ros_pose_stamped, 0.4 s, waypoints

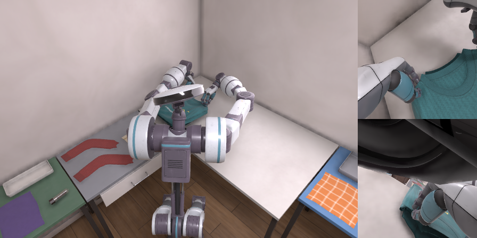R 757 -136 69, -40 35 -85, -62 58 53, 0, tips 22 38 153, 30 58 153, 6 59 154. L 921 29 58, -40 37 -84, -62 56 54, 6, tips 22 -48 151, 29 -81 154, 6 -68 154. Base. Camera -788 -133 1292, 74 10 -66, 9 -99 -5
right_pose: {position: {x: 0.7572, y: -0.1357, z: 0.0693}, orientation: {x: 0.387, y: -0.879, z: -0.251, w: 0.119}}
right_gripper: {position: 0.0000}
right_thumb: {thumb_x: 0.0220, thumb_y: 0.0382, thumb_z: 0.1527}
right_index: {index_x: 0.0299, index_y: 0.0579, index_z: 0.1534}
right_middle: {middle_x: 0.0061, middle_y: 0.0588, middle_z: 0.1538}
left_pose: {position: {x: 0.9206, y: 0.0292, z: 0.0584}, orientation: {x: 0.389, y: -0.877, z: -0.259, w: 0.113}}
left_gripper: {position: 0.0061}
left_thumb: {thumb_x: 0.0216, thumb_y: -0.0484, thumb_z: 0.1514}
left_index: {index_x: 0.0295, index_y: -0.0813, index_z: 0.1536}
left_middle: {middle_x: 0.0060, middle_y: -0.0683, middle_z: 0.1535}
base: {forward: 0.0000, left: 0.0000, turn_left: 0.000}

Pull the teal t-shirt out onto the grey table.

right_pose: {position: {x: 0.7569, y: -0.1353, z: 0.0739}, orientation: {x: 0.387, y: -0.879, z: -0.251, w: 0.119}}
right_thumb: {thumb_x: 0.0220, thumb_y: 0.0388, thumb_z: 0.1528}
right_index: {index_x: 0.0298, index_y: 0.0586, index_z: 0.1532}
right_middle: {middle_x: 0.0064, middle_y: 0.0587, middle_z: 0.1534}
left_pose: {position: {x: 0.9197, y: 0.0286, z: 0.0626}, orientation: {x: 0.389, y: -0.878, z: -0.257, w: 0.111}}
left_gripper: {position: 0.0082}
left_thumb: {thumb_x: 0.0216, thumb_y: -0.0464, thumb_z: 0.1524}
left_index: {index_x: 0.0294, index_y: -0.0821, index_z: 0.1545}
left_middle: {middle_x: 0.0060, middle_y: -0.0685, middle_z: 0.1540}
base: {forward: -0.0006, left: 0.0003, turn_left: -0.001}
